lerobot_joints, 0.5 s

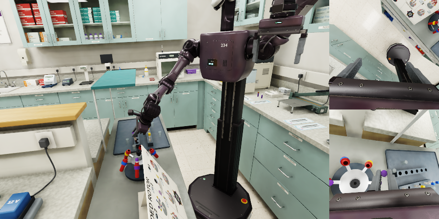R joints 37 16 -42 69 -22 -101 81, 598 -235 206, 16 -62 -77, -57 -70 44, 14. L joints -7 144 20 100 -84 54 117, 421 354 608, 0 0 -100, 0 -100 0, 110. Torso joints 941. Base. Camera 1098 518 684, -66 -66 -36, -70 72 -5
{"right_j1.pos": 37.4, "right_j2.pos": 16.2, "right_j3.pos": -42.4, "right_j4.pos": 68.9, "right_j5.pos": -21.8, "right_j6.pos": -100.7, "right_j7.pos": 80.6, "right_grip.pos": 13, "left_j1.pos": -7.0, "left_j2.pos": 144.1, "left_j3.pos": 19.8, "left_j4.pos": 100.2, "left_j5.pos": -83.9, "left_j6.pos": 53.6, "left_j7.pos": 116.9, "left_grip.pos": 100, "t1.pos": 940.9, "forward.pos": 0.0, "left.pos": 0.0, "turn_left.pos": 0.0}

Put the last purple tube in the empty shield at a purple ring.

{"right_j1.pos": 42.2, "right_j2.pos": 9.0, "right_j3.pos": -47.3, "right_j4.pos": 59.5, "right_j5.pos": -20.7, "right_j6.pos": -100.7, "right_j7.pos": 79.5, "right_grip.pos": 7, "left_j1.pos": -6.9, "left_j2.pos": 144.1, "left_j3.pos": 19.9, "left_j4.pos": 100.3, "left_j5.pos": -83.9, "left_j6.pos": 53.7, "left_j7.pos": 117.1, "left_grip.pos": 100, "t1.pos": 940.9, "forward.pos": 0.0, "left.pos": 0.0, "turn_left.pos": 0.0}
